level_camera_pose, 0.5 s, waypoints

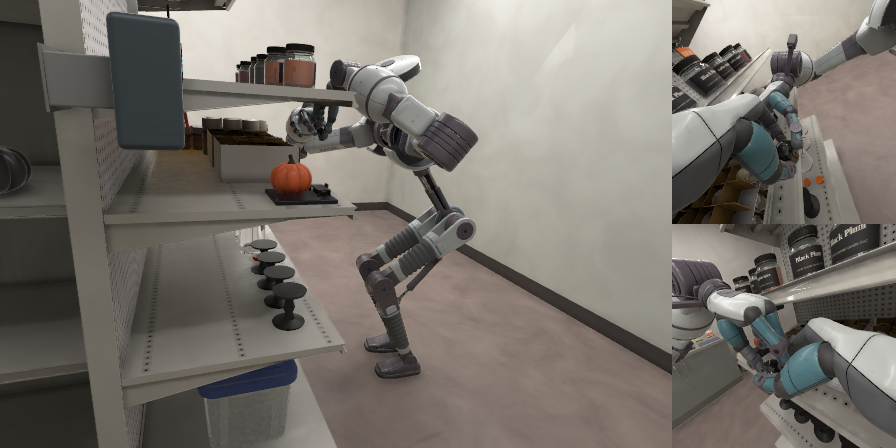R -63 125 1503, 44 60 -67, -68 -27 -68, 54, tips 58 31 151, 31 81 154, 6 130 154. L -48 108 1494, -13 97 18, 55 22 -80, 23, tips 21 -27 153, 23 -85 155, 9 -55 79. Camera 1217, 2 29 96, 100 -7 0
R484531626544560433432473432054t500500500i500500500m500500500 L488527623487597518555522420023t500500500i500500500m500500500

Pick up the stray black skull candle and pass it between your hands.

R484531626544560433432473432038t501503499i500492497 L488527623487597518555522420008t501488498i501511498m500501501
